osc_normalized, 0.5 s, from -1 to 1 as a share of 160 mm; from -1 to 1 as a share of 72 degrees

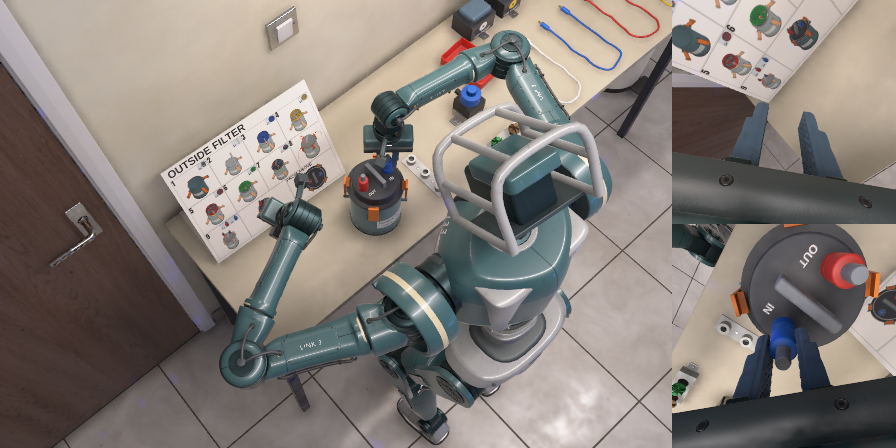R 400 -46 222, -1 1 -100, 66 75 0, 22. L 434 263 263, 54 5 -84, -76 -41 -51, 30. Base. Camera -220 553 1655, 36 -25 -90, -65 -76 -5

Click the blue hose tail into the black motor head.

[-0.001, -0.001, -0.070, 0.000, 0.000, 0.000, 1.00, 0.000, 0.000, 0.000, 0.000, 0.000, 0.000, 0.46, 0.000, 0.000, 0.000]
